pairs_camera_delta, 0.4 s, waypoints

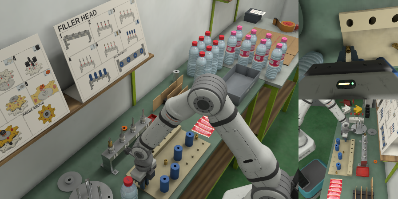R -20 353 1244, 2 78 63, 60 -51 62, 14. Base. Camera 1084, -1 -78 -63

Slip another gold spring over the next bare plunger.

position x=-48 y=-146 z=-2 grip=-14
